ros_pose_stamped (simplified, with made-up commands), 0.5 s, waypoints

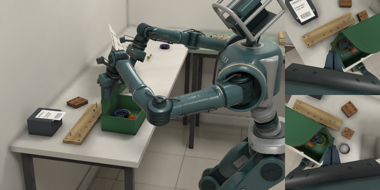R 575 -137 987, 33 26 -91, 64 -77 1, 2. L 581 143 986, 32 -26 -91, -65 -76 -1, 2. Base. Camera 34 1705 1739, 23 -88 -41, -97 -25 0
right_pose: {position: {x: 0.5750, y: -0.1375, z: 0.9868}, orientation: {x: -0.919, y: -0.332, z: -0.204, w: 0.067}}
right_gripper: {position: 0.0022}
left_pose: {position: {x: 0.5815, y: 0.1429, z: 0.9858}, orientation: {x: 0.917, y: -0.338, z: 0.199, w: 0.069}}
left_gripper: {position: 0.0022}
base: {forward: 0.0000, left: 0.0000, turn_left: 0.000}

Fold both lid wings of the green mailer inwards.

right_pose: {position: {x: 0.5639, y: -0.1135, z: 0.9872}, orientation: {x: -0.971, y: -0.101, z: -0.214, w: 0.021}}
right_gripper: {position: 0.0030}
left_pose: {position: {x: 0.5703, y: 0.1197, z: 0.9856}, orientation: {x: 0.971, y: -0.108, z: 0.211, w: 0.023}}
left_gripper: {position: 0.0030}
